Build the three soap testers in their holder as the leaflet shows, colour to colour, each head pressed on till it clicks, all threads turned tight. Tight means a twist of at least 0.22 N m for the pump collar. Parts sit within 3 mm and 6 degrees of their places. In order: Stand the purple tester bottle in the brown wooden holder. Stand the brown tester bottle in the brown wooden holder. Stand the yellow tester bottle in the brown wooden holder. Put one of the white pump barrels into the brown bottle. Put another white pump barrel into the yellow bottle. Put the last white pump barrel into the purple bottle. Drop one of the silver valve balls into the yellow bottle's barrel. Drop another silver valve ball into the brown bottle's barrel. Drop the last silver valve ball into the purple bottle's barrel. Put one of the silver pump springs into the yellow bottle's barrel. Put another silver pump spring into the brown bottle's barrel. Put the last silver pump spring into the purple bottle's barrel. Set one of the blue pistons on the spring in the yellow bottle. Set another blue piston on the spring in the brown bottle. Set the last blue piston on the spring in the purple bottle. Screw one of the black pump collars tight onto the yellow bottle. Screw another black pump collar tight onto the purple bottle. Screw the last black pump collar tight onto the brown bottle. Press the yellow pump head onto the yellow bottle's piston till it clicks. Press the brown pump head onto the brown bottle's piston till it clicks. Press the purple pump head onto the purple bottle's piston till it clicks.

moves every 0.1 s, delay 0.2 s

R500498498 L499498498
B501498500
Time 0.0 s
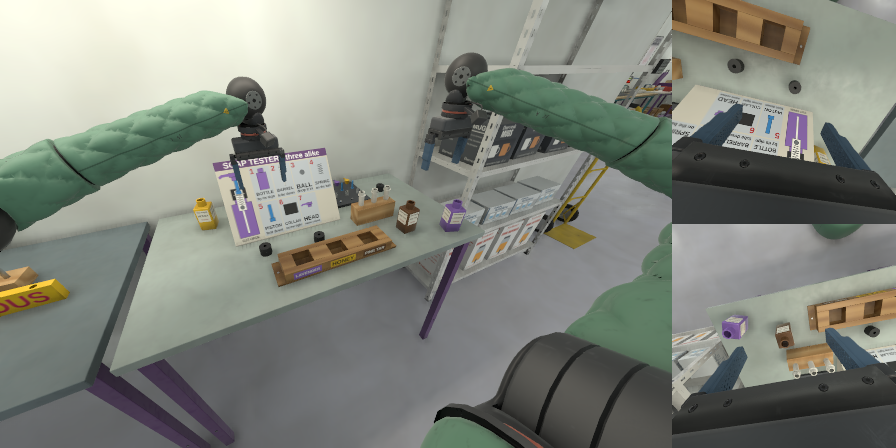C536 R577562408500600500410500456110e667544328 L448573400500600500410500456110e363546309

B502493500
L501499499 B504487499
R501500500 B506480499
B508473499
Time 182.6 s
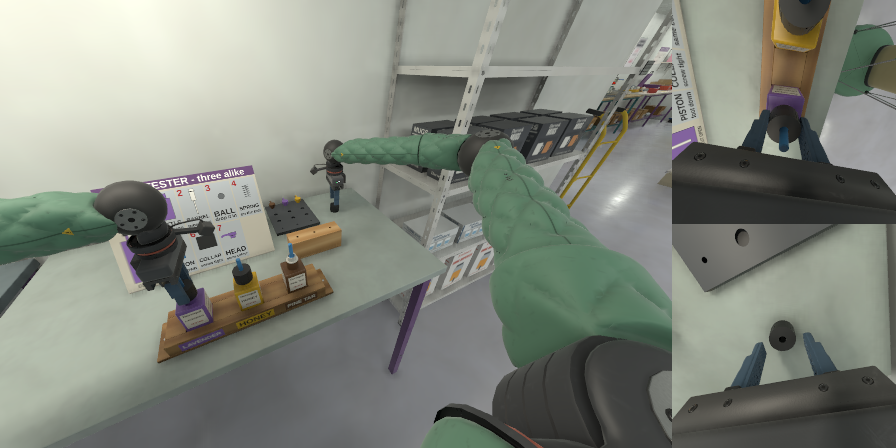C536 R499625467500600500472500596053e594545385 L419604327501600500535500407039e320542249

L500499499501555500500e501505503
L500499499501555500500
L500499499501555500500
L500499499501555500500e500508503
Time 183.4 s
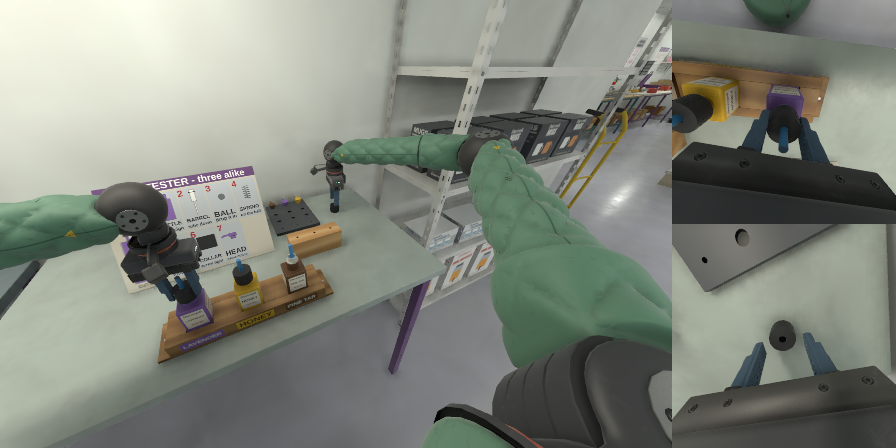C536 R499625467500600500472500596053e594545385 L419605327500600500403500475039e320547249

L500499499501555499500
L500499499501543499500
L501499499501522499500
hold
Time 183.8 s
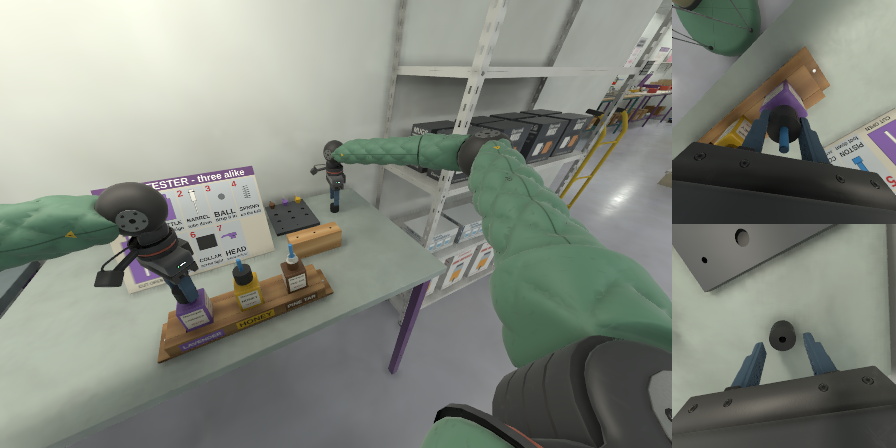C536 R499625467500600500472500596053e594545385 L419605327500600500415500552039e320548249

hold
L501499499501500499510
L500499499501500499508
Le501501501
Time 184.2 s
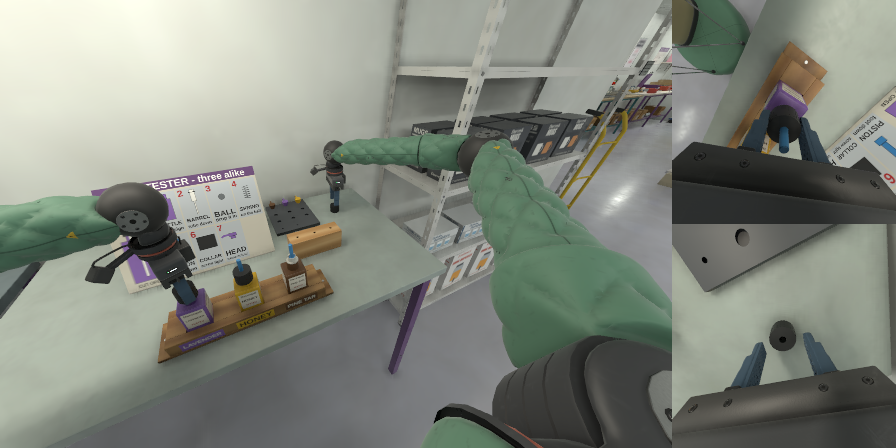C536 R499625467500600500472500596053e594545385 L419605327500600500427500568039e320549250

hold
L500498498500496499500
L500499498500479499500
L500499499500460500500e501500503
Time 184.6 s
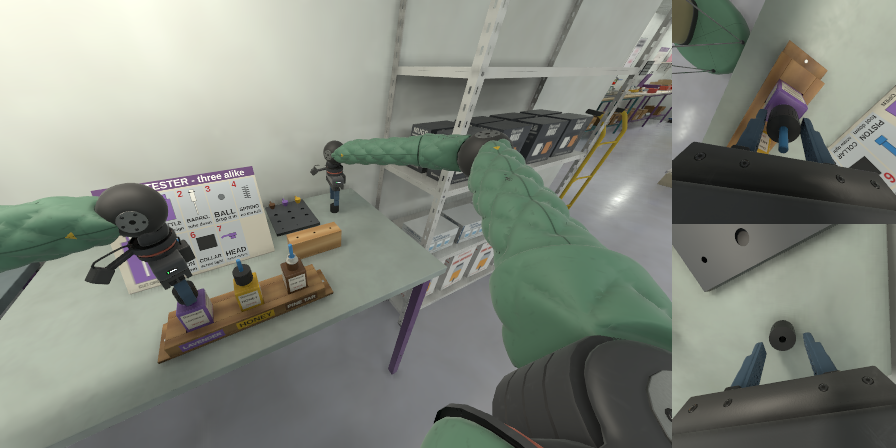C536 R499626467500600500472500596053e594546385 L419605327501600501426500568047e320549249

L500499499500451500500
L500498499500449500500e501497502
L500499498500449500500
L500498499500449500500
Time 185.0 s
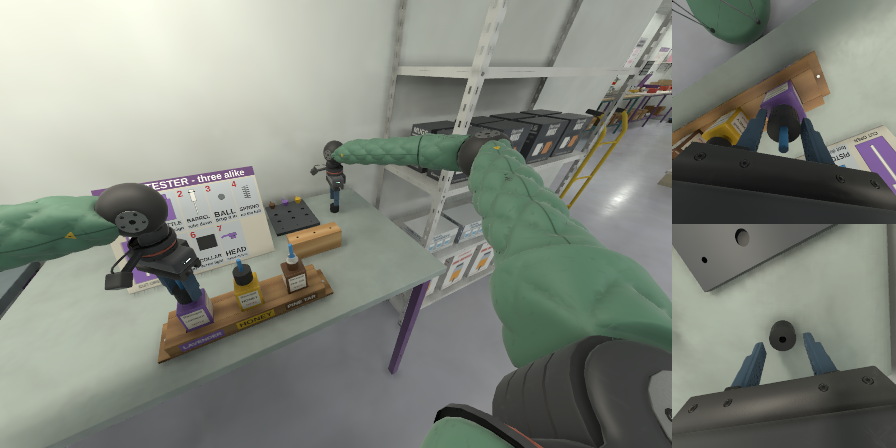C536 R499625467500600500472500596053e594545385 L419605327501600501401500517047e320548249

L500498499500449499500e501498502
L499499499500448499500
L499499498500448499500
L500499498499448500500e501501504
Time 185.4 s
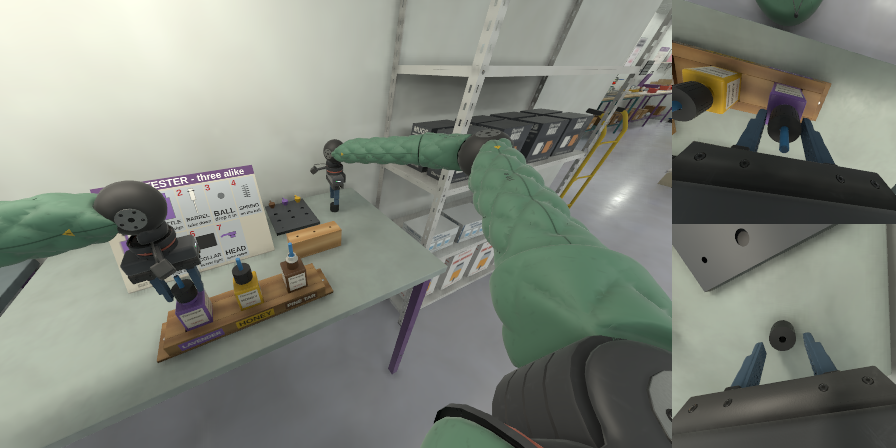C536 R499625467500600500472500596053e594545384 L419604327501600501416501445047e320545249

L500499499499449500500
L500499499500449500500e501498503
L499500498500449500500
L500498498500448500500e500497501
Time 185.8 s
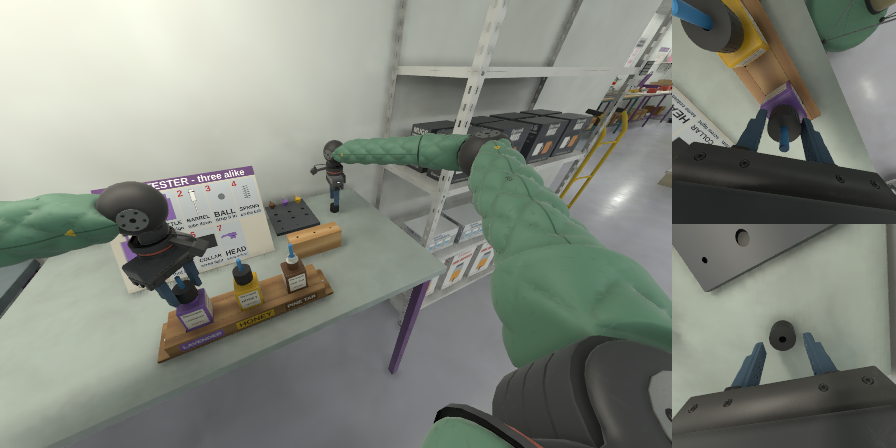C536 R499625467500600500472500596053e594545385 L419605327500600500476500403047e320545249

L500498499500449499500
L500498499500449500500
L499499498500449500500e501498502
L500499498500449500500
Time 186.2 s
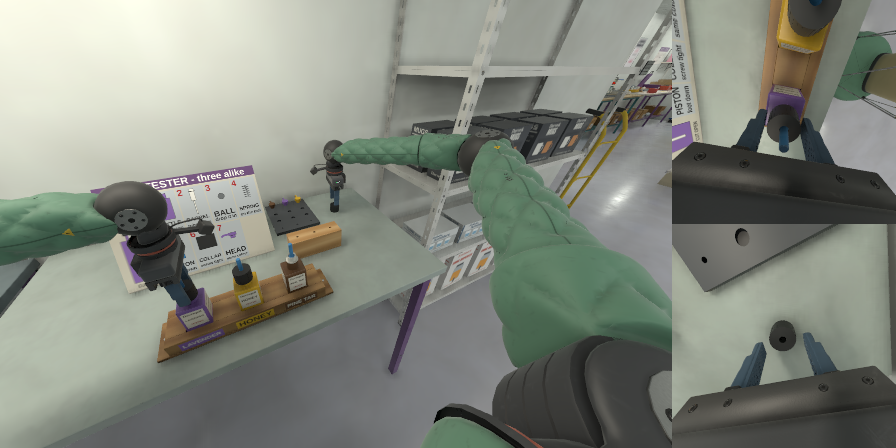C536 R499625467500600500472500596053e594545385 L419604327501600500549500413047e320543249

L500499499500449500500
L500499499500452500500e501498503
L499499499500470500500
hold
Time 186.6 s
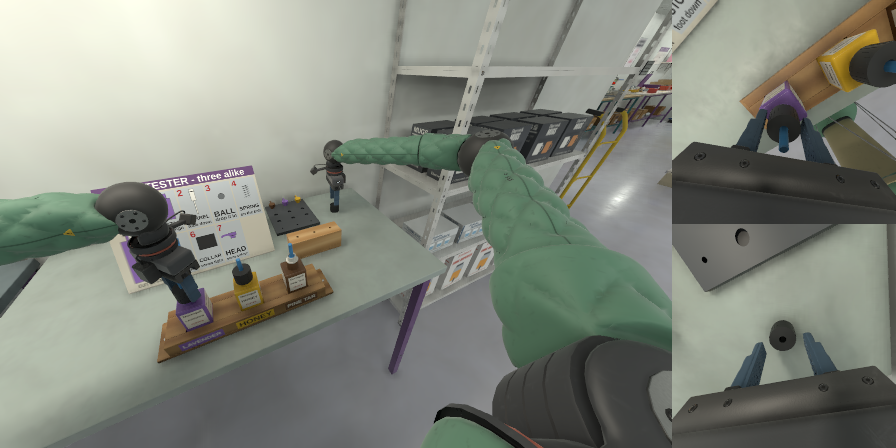C536 R499625467500600500472500596053e594545385 L419605327500600500595500470047e320542249

L500499498
hold
L500498499500500499486
hold
hold
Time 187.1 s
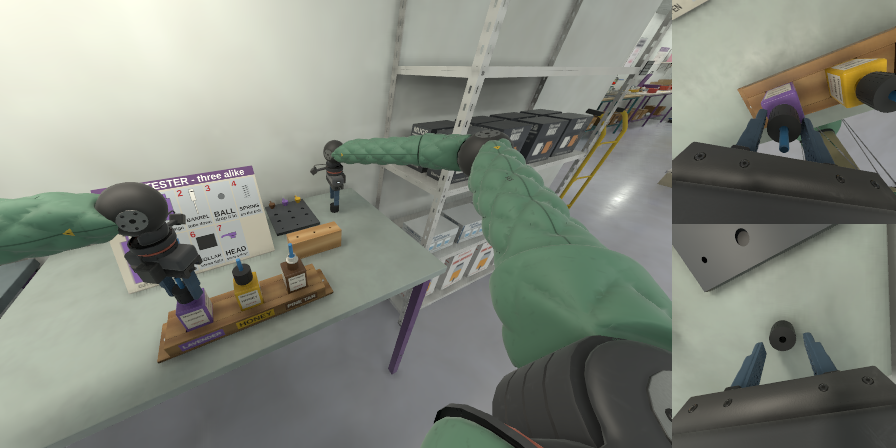C536 R499625467500600500472500596053e594545385 L419605327500600500599500488047e320540249

hold
L500499498
L500499498500500500492
L500499498500512500500
L499499499501533500500
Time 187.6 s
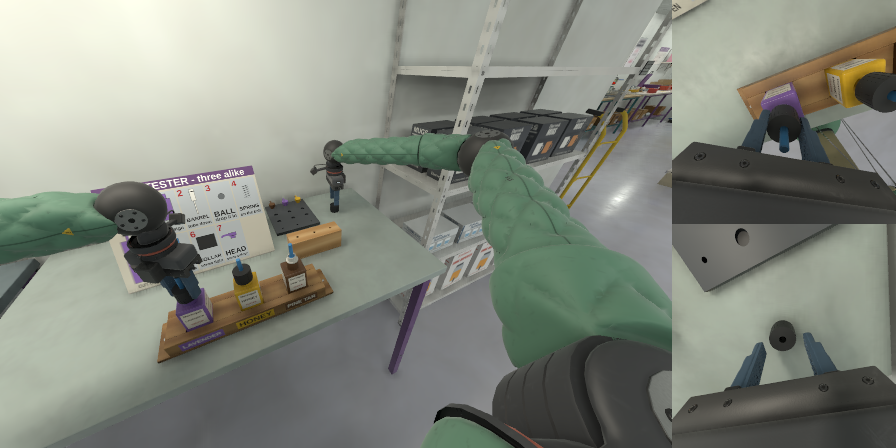C536 R499625467500600500472500596053e594545385 L419604327501600500599499488039e320540249

L499499499501549500500e501506503
L500499499501554500500
L500499499501555501500
L500499499501555500500e500508503
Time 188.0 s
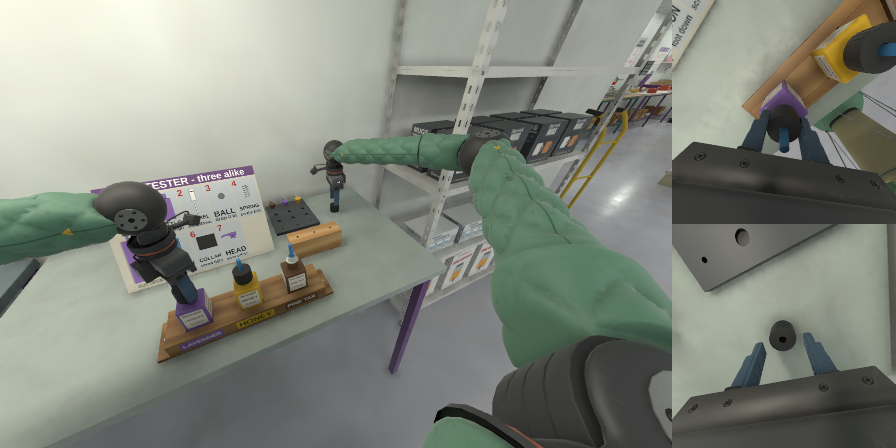C536 R499625467500600500472500596053e594545385 L419604327501600500581499441039e320542249

L499499499501554500500
L500499499501555500500e500504502
L500499499501554500500
L500499499501554500500
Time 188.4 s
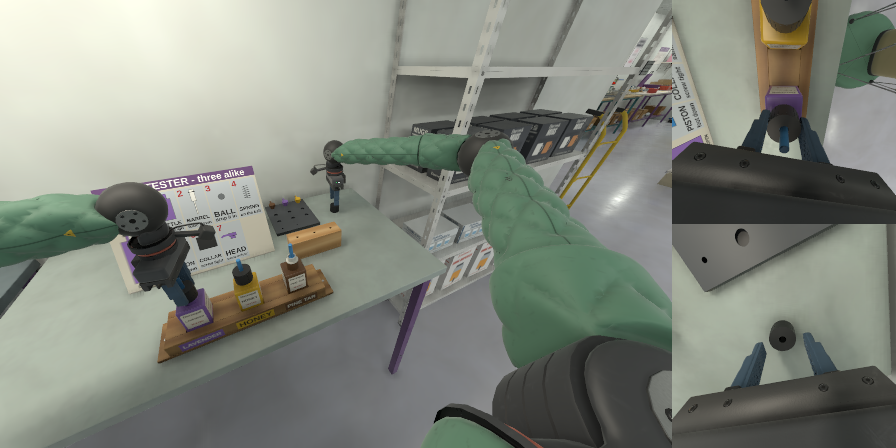C536 R499625467500600500472500596053e594545385 L419605327501600500514500401039e320544249

L500499499501555500500e499506501
L500500499501555499500
L500499499501554499500
L500499499501554499500e499508501
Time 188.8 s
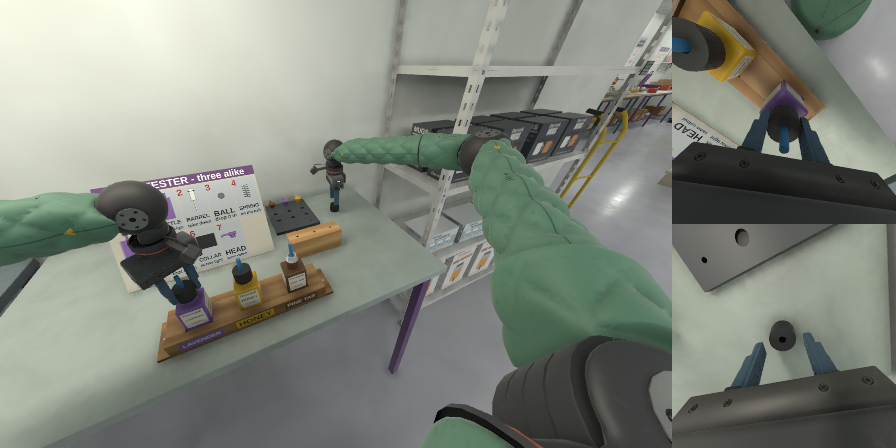C536 R499625467500600500472500596053e594545385 L419604327500600500439500421039e320544249

L500499499501554499500
L501500499501554499500e499506501
L501500499501554499500
L501500499501555499500
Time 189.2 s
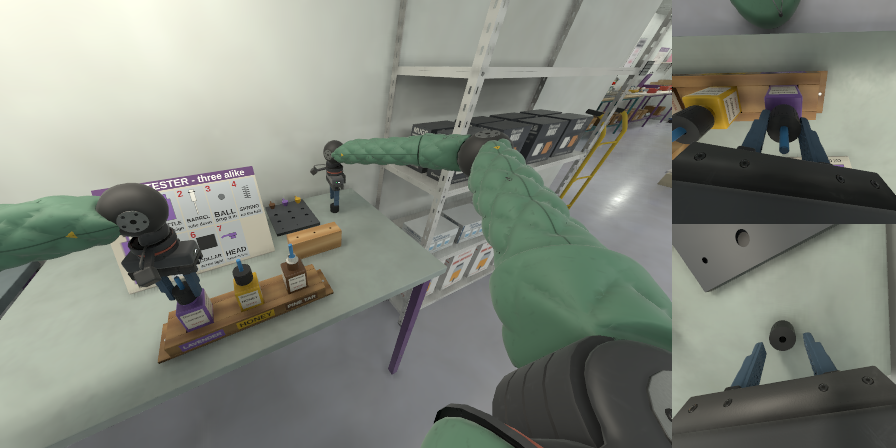C536 R499625467500600500472500596053e594545385 L419605327500600500401500488039e320547249

L500499499501542499500e500505500
L500499499500522499500
hold
hold
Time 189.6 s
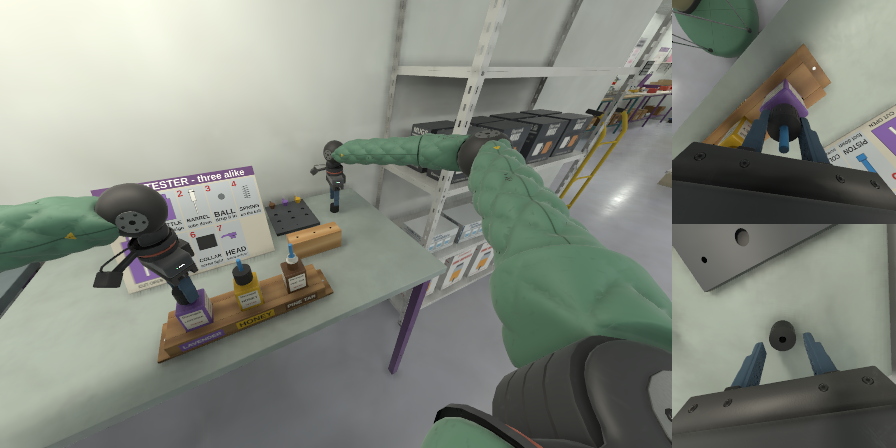C536 R499625467500600500472500596053e594545385 L419605327501600501414500550039e320548249

L499499498500503500504
hold
hold
R500507497 L499499498500502500512
R500515496
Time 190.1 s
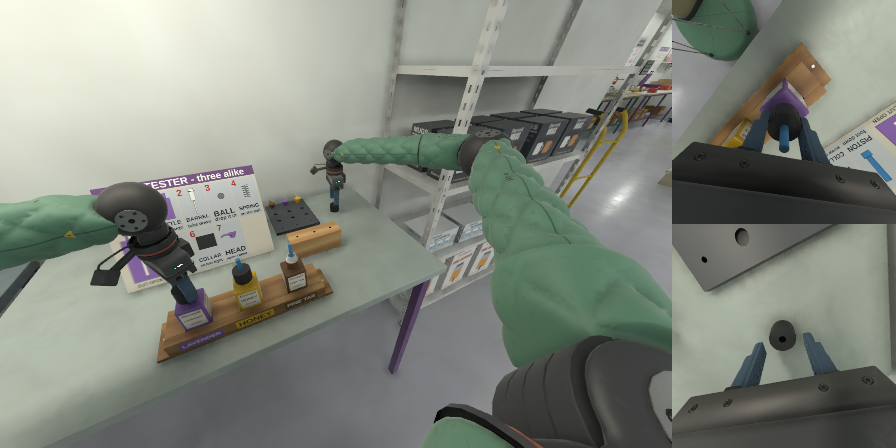C536 R499625467500600500472500596053e594545384 L419605327501600501415500552038e320547249

R500520497
R500517499
R500511499
hold
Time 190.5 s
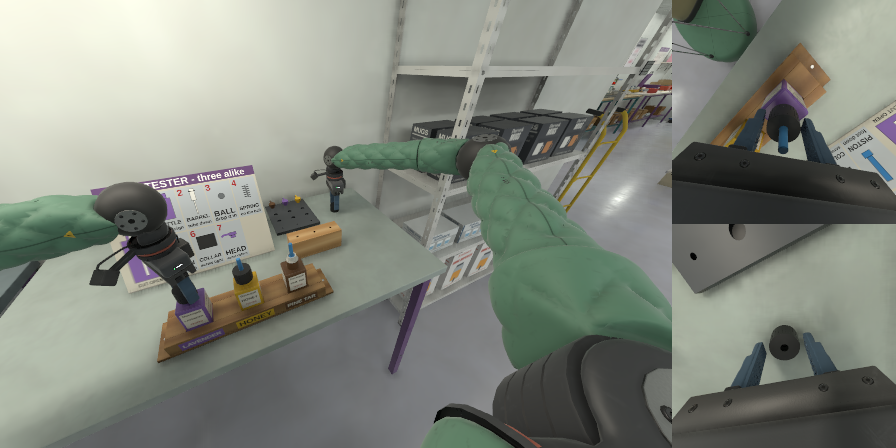C536 R499632467500600500472500596053e594548385 L419605327501600500415500553050e320547249

hold
R500497498500500500480
hold
hold
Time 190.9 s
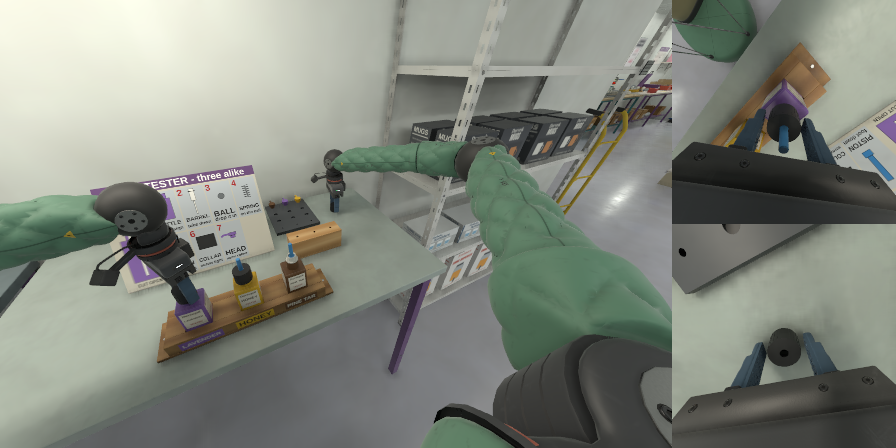C536 R499634466500600500472500596053e593549385 L419605327501600500416500554050e320547249

hold
hold
hold
R499487496500498500492 L500487498
R497476490500493500500 L500474498
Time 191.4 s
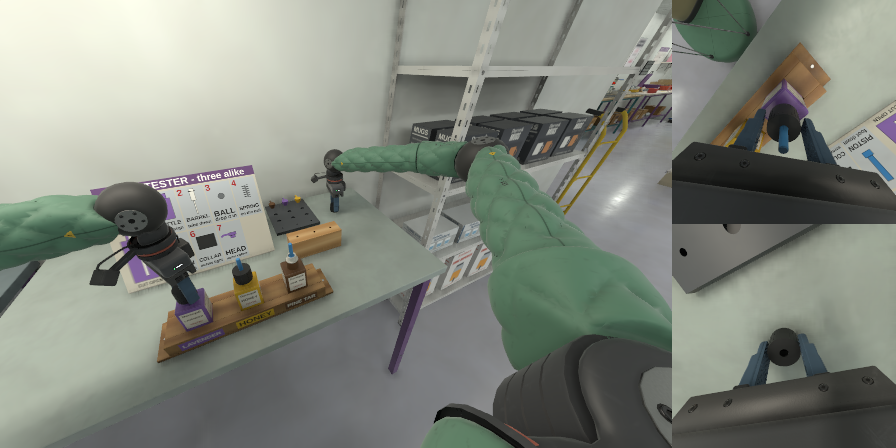C536 R499634466500600500472500596039e593549385 L419605327501600500416500554050e320547249

R493468473500482500500e503488498 L499458498
R490466455500470500500e509486496 L495450494500499500500
R488465444500462500500e511486495 L480460480500494500500
R487469441500460500500 L464478465500488500500
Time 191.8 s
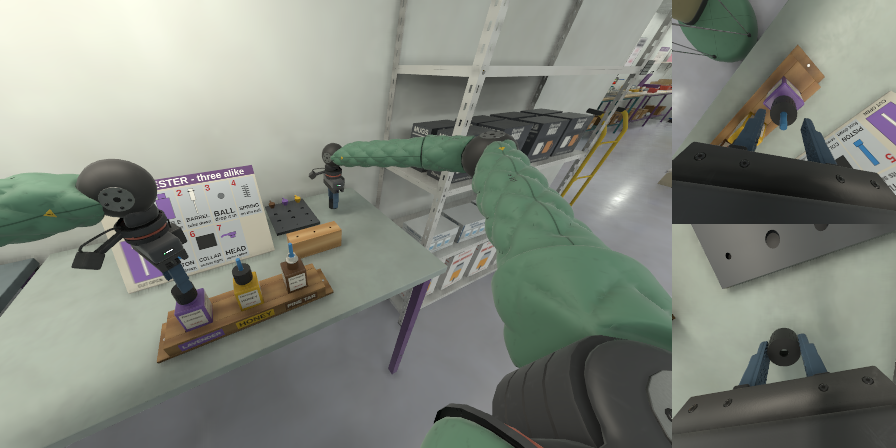C536 R498627461500600500460500592039e596546383 L419595327501600500416500554050e320543248

R485471439500459499500 L454491458500485500500e482506436
R484471439499458499500 L452496457499485500500e485506433
R485473441499458499500 L455499459499486500500
R486474441499458500500 L459502462499486501500
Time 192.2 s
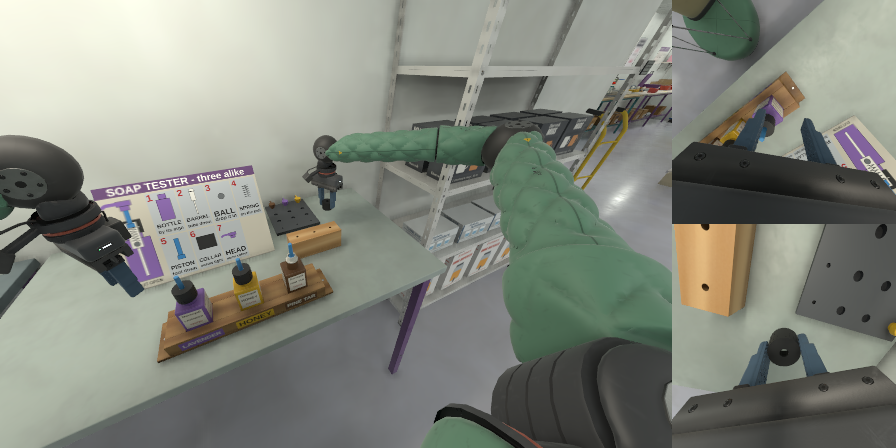C536 R492614438500600501417499556039e604539380 L406584316501600501409500541050e314540229

R487475440499458500500 L469505471500489501500
R487475439499458500500e496491500 L480506480500493501500
R487475440499458500500e492489501 L491503490
R486476440499457500500e490490502 L497500497499499500500
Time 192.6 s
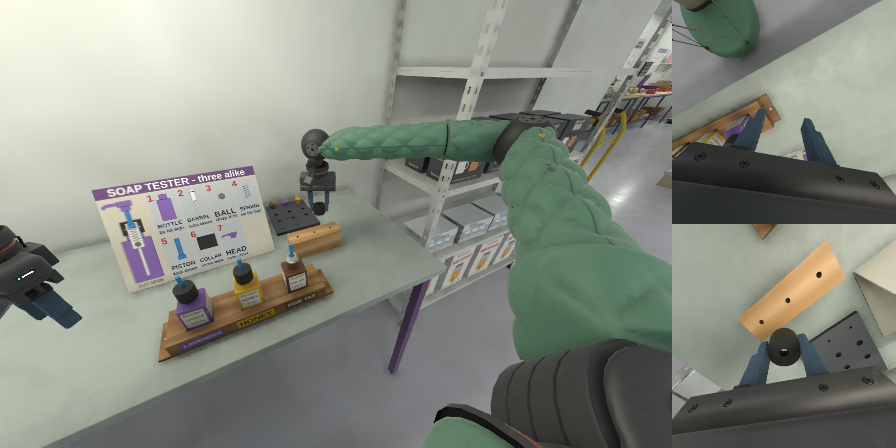C536 R487603414500600501400500498039e608536379 L390585301500600501403500523050e312545203

R486478440499457500500e489491503
R486477438499457500500
R487478438499458499500 L502498499
R487479439499458499500
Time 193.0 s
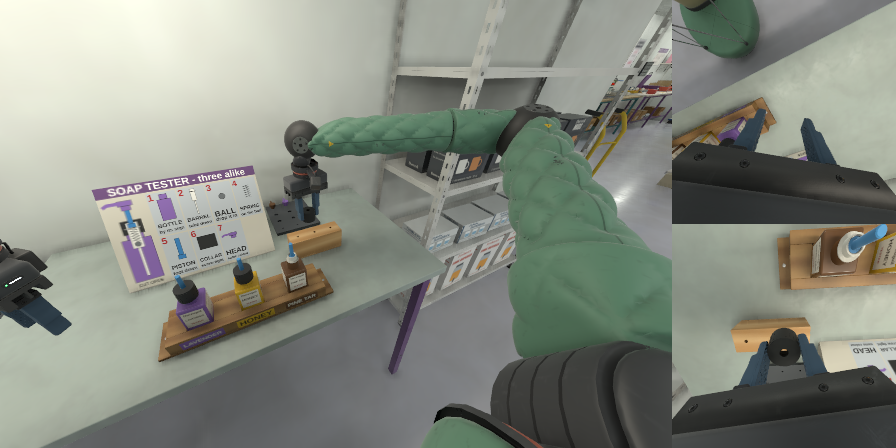C536 R480592386500600501425500434039e607531379 L387587299501600500402501520050e311546198

R487483443499460500500e477493507
R489488449499464500500e478492506
R493497465500475500500
R497504480500487500500
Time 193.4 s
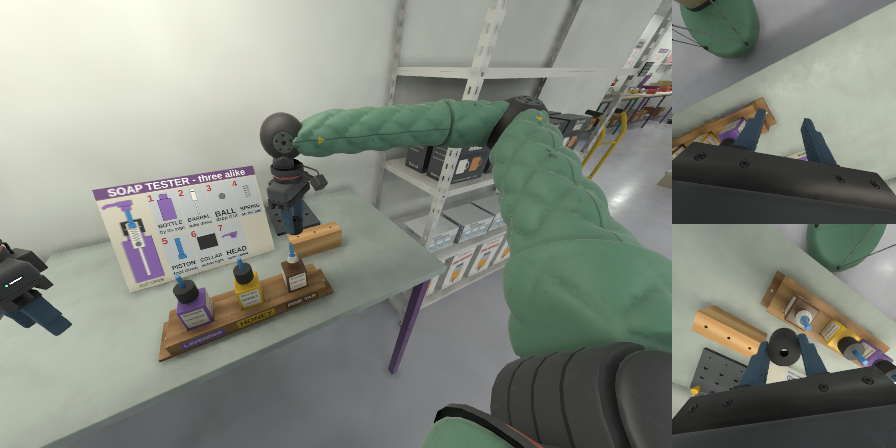C536 R474585362500600500473500404039e600527381 L387587298500600500402500520050e312546199

R500505493499495500500
hold
hold
hold
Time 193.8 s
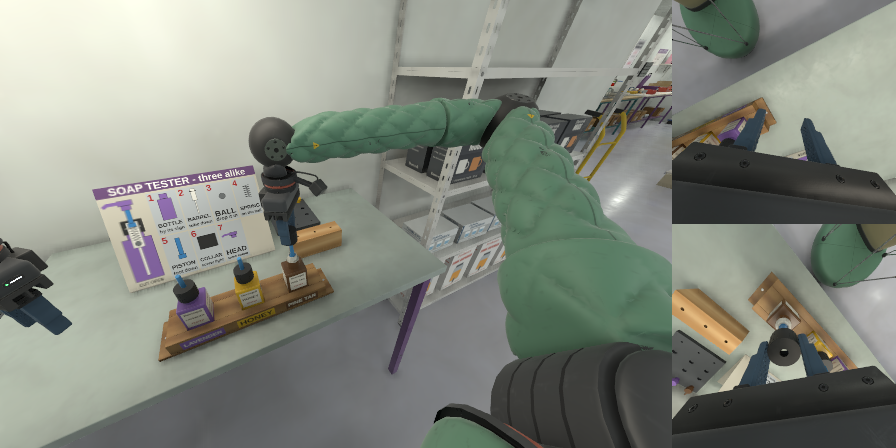C536 R473586355501600500492500400039e596526382 L387586299500600500402501520050e312546199

hold
hold
hold
R503500500 L503498500
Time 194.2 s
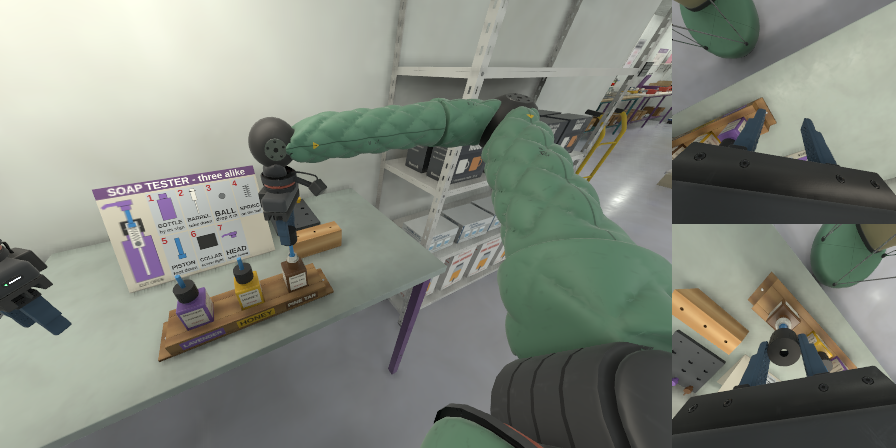C536 R473586354501600500492500400039e595526382 L387586298500600500402500520050e312546199

hold
R503499500 L503498500
hold
hold
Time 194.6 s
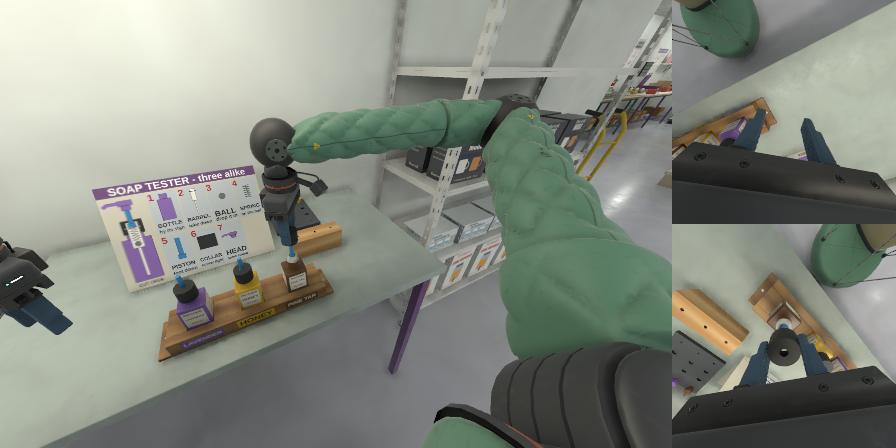C536 R473586355501600500492500400039e596527382 L387586299500600500402500520050e312545199

hold
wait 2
R501505499
R501512499
R502515499
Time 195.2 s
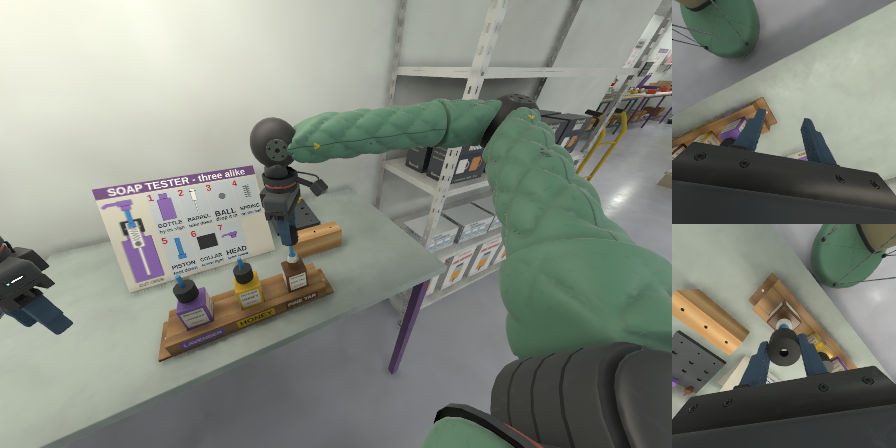C536 R473586355501600500492500400039e596527382 L388586299500600500402501520050e312545199

R502515500
R501515499
R501516499e496507503
R502516499
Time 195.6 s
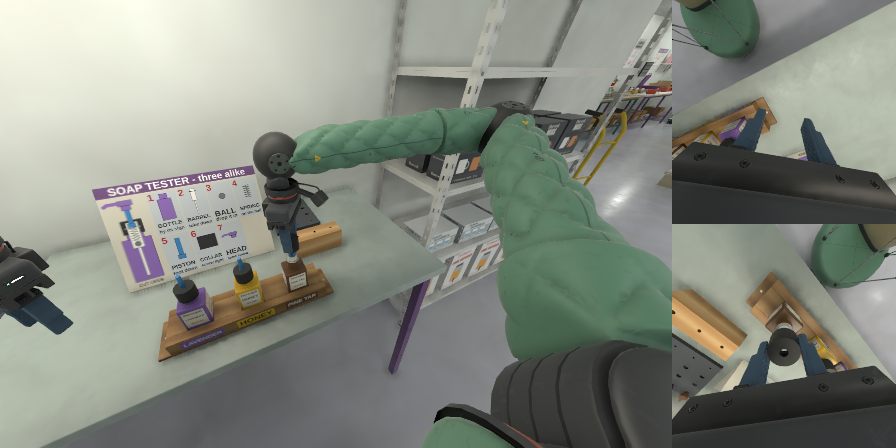C536 R473593355501600500492500400039e596530383 L388586299500600500402501520050e312545199

R502515499
R501515499500500501500
R501513500
R502508500
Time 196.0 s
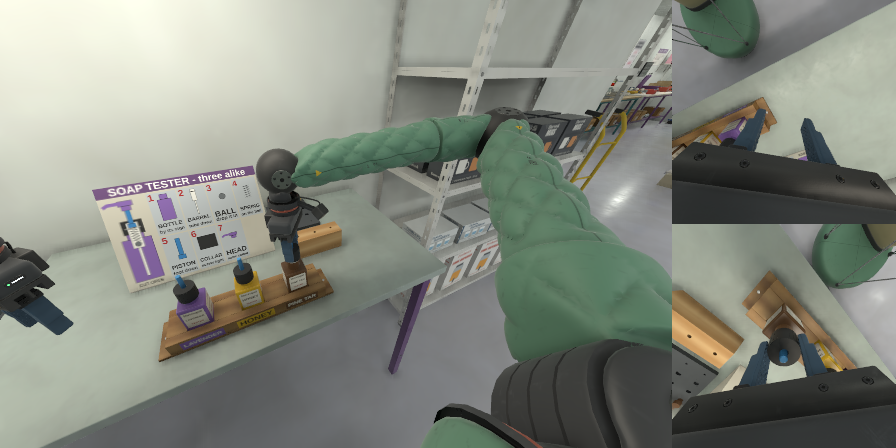C536 R473599355501600500492500400039e595533383 L388586299500600500402500520050e312546199

hold
hold
R501500499500522500500e496499501
R501500499500545500500
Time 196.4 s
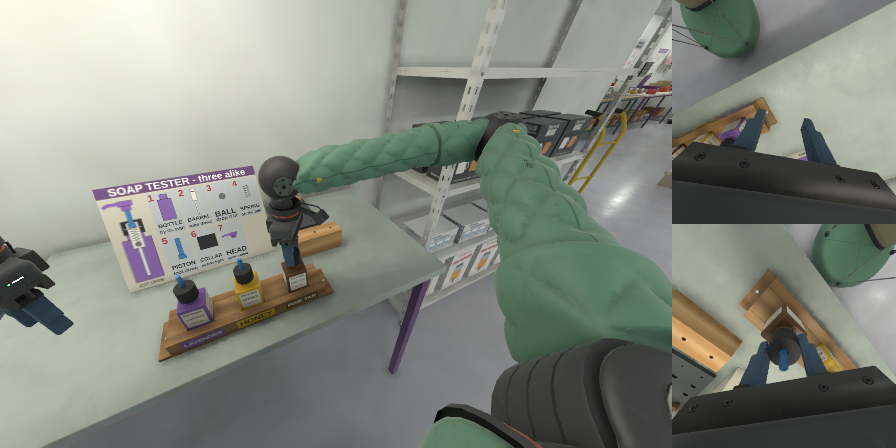C536 R473603355500600500492500400039e595535384 L388586299500600500402500520050e312546199

R501500499500556500500e495495500
R501500499500555500500
R501500499500556500500e496495500
R501500499500555500500
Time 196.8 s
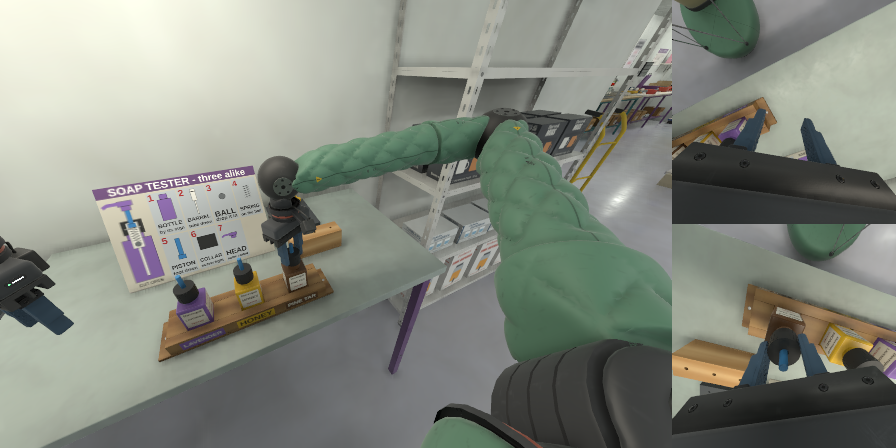C536 R473603355500600500436500423039e595533384 L387586299500600500402500520050e311545199

R502500499500555500500e497496500
R502500500500556500500
R501500499500555500500e497497501
R501500499500554500500
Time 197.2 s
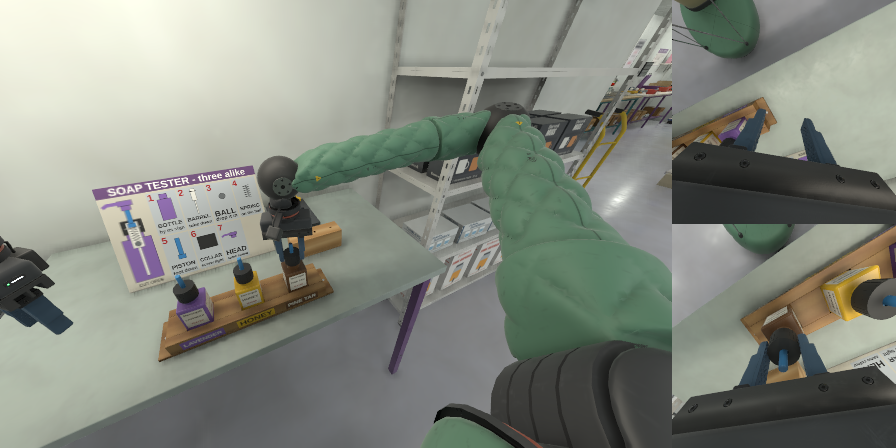C536 R473603355500600500401500483039e595531383 L387586299500600500402500520050e312545199

R501500499500555500500e496494500
R502500500500555500500
R502500500500556500500e497493499
R501500500500555500500
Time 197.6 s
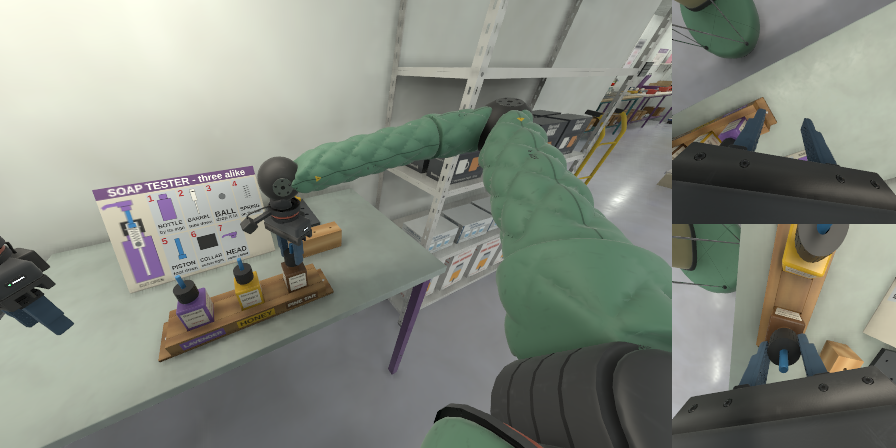C536 R473603355500600500419500558039e594528383 L387587299500600500402500520050e312546199

R501500499500554500500
R502500499500554500500e496496500
R502500499500555500500
R502500499500555500500e496494500
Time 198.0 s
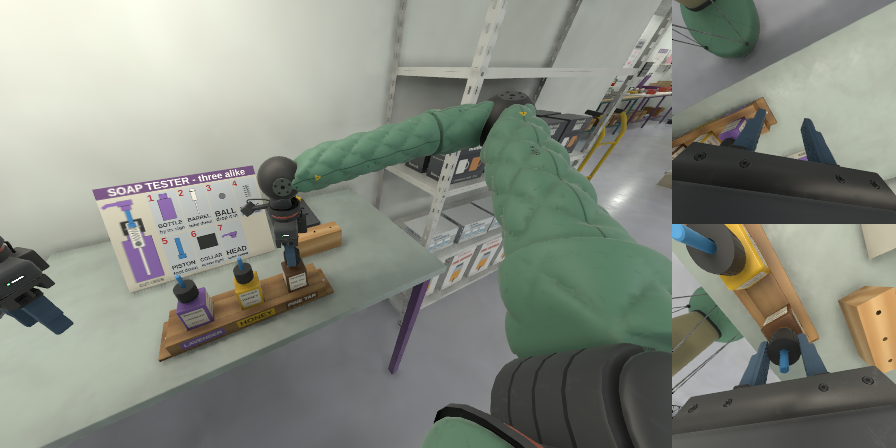C536 R473603355500600500496500600039e594526382 L388586299500600500402501520050e312546199

R502500499500555500500
R502500499500556500500e495493499
R502500499500555500500
R502500499500554500500e496495500
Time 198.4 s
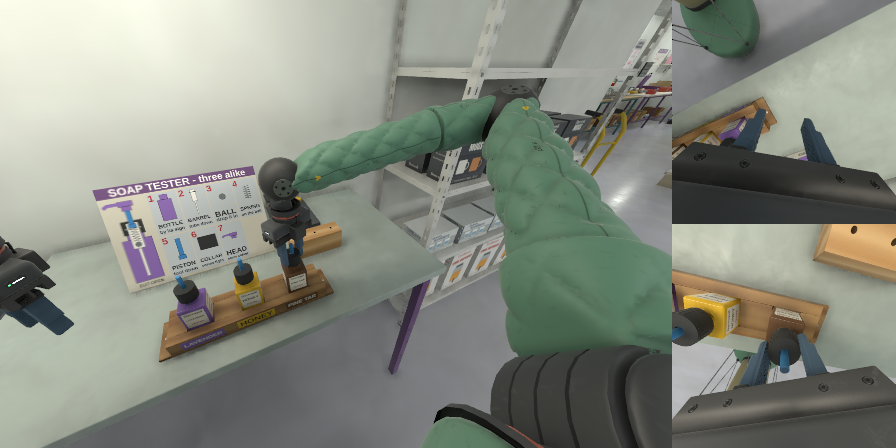C536 R473603355500600500570500572039e594523381 L388587299500600500402501520050e312546199

R502500500500554500500e495493500
R502500500499554500500
R502500499500554500500e494493499
R502500499500555500500
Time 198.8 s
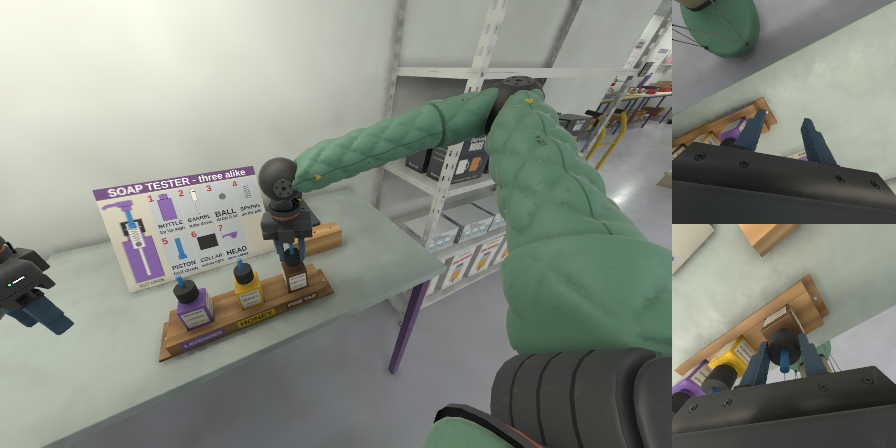C536 R473604355500600500600500501039e593519380 L388587299500600500402500520050e312546199

R501500499500555500500e494492499
R502500499500551500500
R502500499500533500500
R502500499500512500500
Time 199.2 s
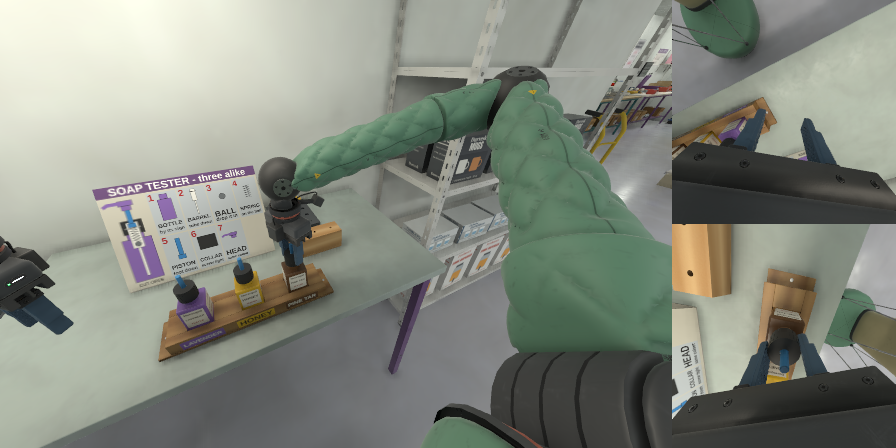C536 R473603355500600500577500436039e593515379 L388586299500600500402500520050e312546199

hold
hold
R501500500499500500510
R501500500499500500508
R502500499
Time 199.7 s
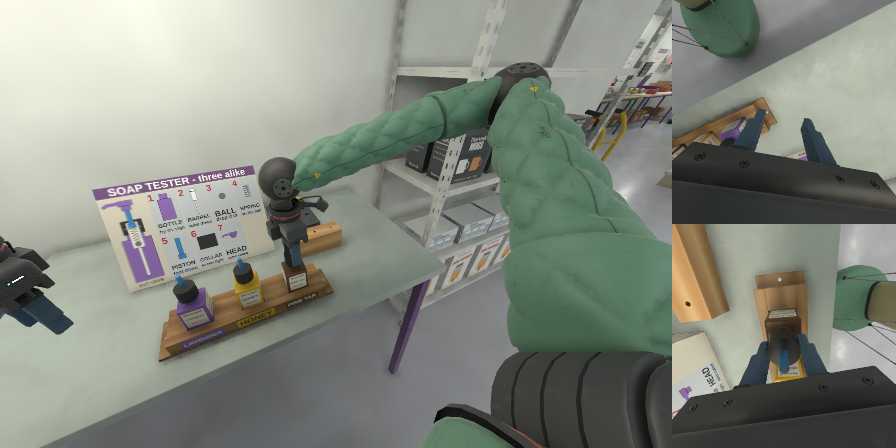C536 R473603355500600501555501417039e592513379 L388586299500600500402500520050e312545199

hold
R501499499500496500500
R501499500501477500500e497504503
R501499500501457500500
